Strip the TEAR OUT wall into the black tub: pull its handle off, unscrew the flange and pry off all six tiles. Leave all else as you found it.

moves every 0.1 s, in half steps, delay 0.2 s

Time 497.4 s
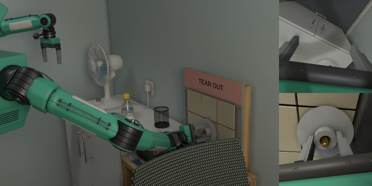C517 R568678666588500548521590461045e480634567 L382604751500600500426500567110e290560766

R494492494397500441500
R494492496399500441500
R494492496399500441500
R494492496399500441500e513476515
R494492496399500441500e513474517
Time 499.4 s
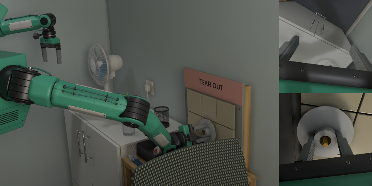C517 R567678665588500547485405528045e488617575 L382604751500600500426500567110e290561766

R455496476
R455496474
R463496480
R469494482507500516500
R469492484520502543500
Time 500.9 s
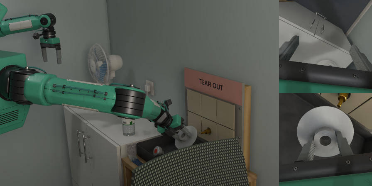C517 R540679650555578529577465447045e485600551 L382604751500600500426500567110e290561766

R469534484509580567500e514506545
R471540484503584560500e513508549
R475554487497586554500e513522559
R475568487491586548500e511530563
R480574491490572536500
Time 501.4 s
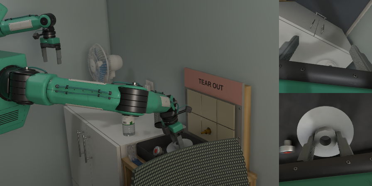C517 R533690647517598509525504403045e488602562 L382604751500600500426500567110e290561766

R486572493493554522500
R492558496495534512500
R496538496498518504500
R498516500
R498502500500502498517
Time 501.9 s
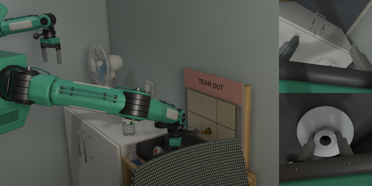C517 R530707645499600500481500402045e489610572 L382604751500600500426500567110e290561766

R498498500
hold
R498498498
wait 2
R498480500500504500500
R496458498500512500500
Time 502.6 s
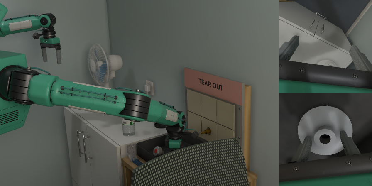C517 R530708645500600500480500402062e489611572 L382604751500600500426500567110e290561766

R488424491500528500500
R479402483500546502500e498458458
R458408464500570502500e493456440
R437434447500586502500
R419470434500586502500
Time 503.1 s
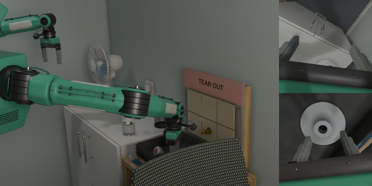C517 R527691643500600500455500410062e488602562 L382604751500600500426500567110e290560766

R415494433500576502500
R431510448498548502500
R454512470498522502500
R475508487
R490502495500502500500
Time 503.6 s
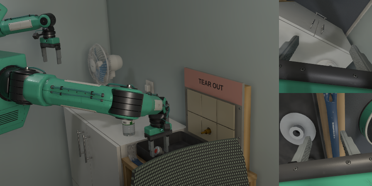C517 R509687629500600500412500452062e482599545 L382604751500600500426500567110e290561766

hold
hold
hold
hold
R489510509500498500479
R481526521
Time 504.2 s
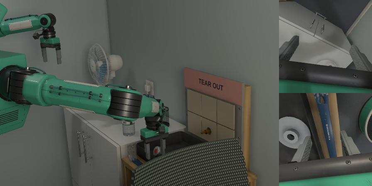C517 R507688628500600500411500454062e482599544 L382604751500600500426500567110e290561766

R472546533
R470560536e517520551
R472566533500498500500e515524551
R481564525
R489556515
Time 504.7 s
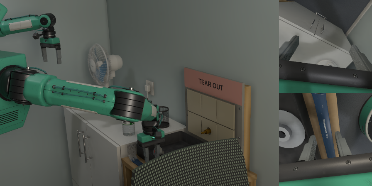C517 R502699635500600500412500453041e485604553 L382604751500600500426500567110e290561766

R495544510
R498530504
R498518502
hold
hold
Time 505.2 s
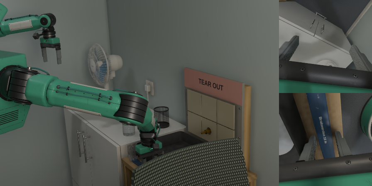C517 R500711638500600500412500452041e486609559 L382604751500600500426500567110e290561766

hold
R500498500500500500460
hold
hold
hold
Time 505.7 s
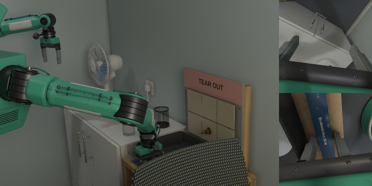C517 R500712638500600500412500452030e486609559 L382604751500600500426500567110e290561766

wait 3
R498498498
hold
R498500498
hold
hold
R498480498
R498456498
R502412502502502496500
R500376502504506492500
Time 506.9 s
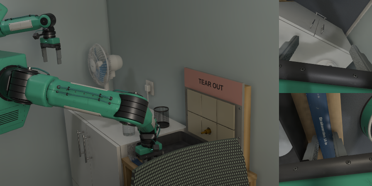C517 R500708638500600499412500452030e486608557 L382604751499600500426500567110e290561766

R504356502509510488500e490454455
R508352502513514485500e487454451
R512354503517520479500e484458455
R516354503521526475500
R522356503528530469500
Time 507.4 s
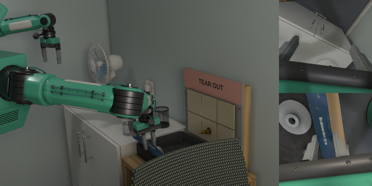C517 R503674638513599507408514463030e482597545 L382604751500600500426500567110e290561766

R526358501534534464500
R534362500542538462500
R544364498548538460500
R554370493552536463500
R561376489556534463500
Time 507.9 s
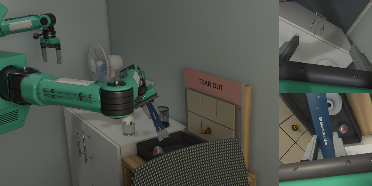C517 R512639639549583527413549504030e475592531 L382604751500600500426500567110e290561766

R569382484558530465500
R573386482562528465500
R579390478566524467500
R583394476568520468500
R585400476568514468500
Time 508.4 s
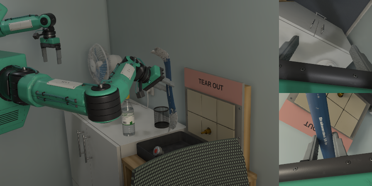C517 R531609634580541545439556557030e465590519 L382604751500600500426500567110e290561766

R585406480570510470500
R585416488570504472500
R580428494568500472500
R574442504563496473500
R565456511557492475500
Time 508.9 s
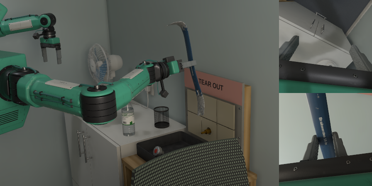C517 R554586630587486548456523587030e465591519 L382604751500600500426500567110e290561766

R547470517543492480500
R529484514527494487500
R512490507512496493500
hold
R496494500500500500500
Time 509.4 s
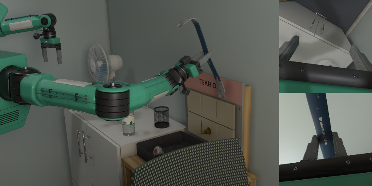C517 R566580633579457543452500588030e473592529 L382604751500600500426500567110e290561766

hold
hold
R508500508504500494500
R519504513507500490500
R523512515
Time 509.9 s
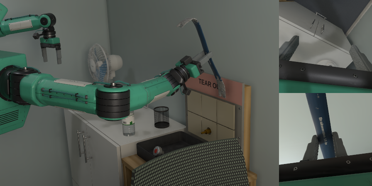C517 R566580633578455543452500588030e474593530 L382604751500600500426500567110e290561766

R521514513
R512518509
R504522504500502500500
R504530504498502502500
R504532504
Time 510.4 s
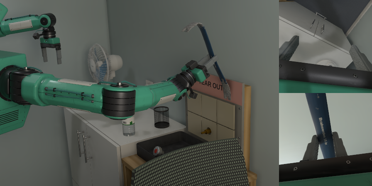C517 R571586636578454542452500588030e478594536 L382604751500600500426500567110e290561766

R490528495502500494500
R473520487509500486500
R465514482511500483500
R465512482509500482500
R465512482509500482500
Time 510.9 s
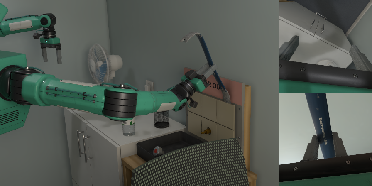C517 R568594634574446540452500588030e478596537 L382604751500600500426500567110e290561766

R467512484509500484500
R480500491502500494500
R492488496496500506500
R498478498491502514500
R496474500491500514500
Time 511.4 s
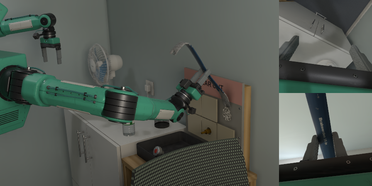C517 R563596631569439538452500588030e477597536 L382604751500600500426500567110e290561766

R496478502496500508500
hold
hold
hold
hold
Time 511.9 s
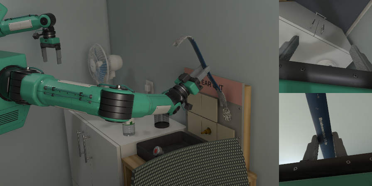C517 R563594631574446540453500588030e476596533 L382604751500600500426500567110e290561766

hold
R494492498
R492490498
hold
hold
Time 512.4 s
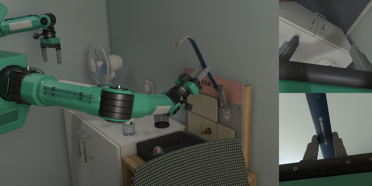C517 R562593631574446540453500588030e475595532 L382604751500600500426500567110e290561766

hold
R491470528498500502500
R483446557498498506500
R473434587498498506500
R465442600498500504500e533496558
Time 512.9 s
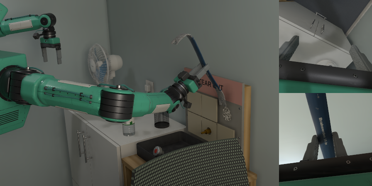C517 R561589636575448541452500588030e476595534 L382604751500600500426500567110e290561766

R463460598
R467476586500500500500
R489498556
R509510526
R512520507500498500500
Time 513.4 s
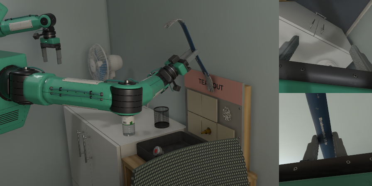C517 R556581659577451541453500588030e484596548 L382604751500600500426500567110e290561766

R506526502500498502500
R504530502498500502500
R502532504
R488526495502500494500
R475518487509500488500
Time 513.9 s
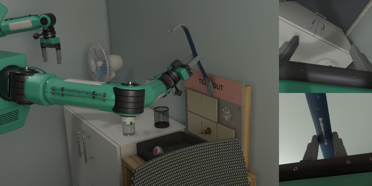C517 R558590660577453542452501588030e485598551 L382604751500600500426500567110e290561766

R467516480511500483500
R463512482511500481500
R465512482509500482500e502506506
R467510484509500484500
R479496489504502494500
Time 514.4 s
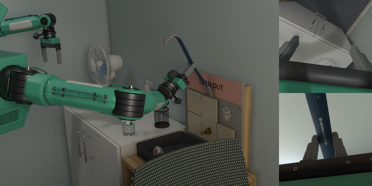C517 R551596656569439538452500588030e484601551 L382604751500600500426500567110e290561766

R490488495498502506500
R496476500493500512500
R498474502491498512500
R498480500494500508500
hold
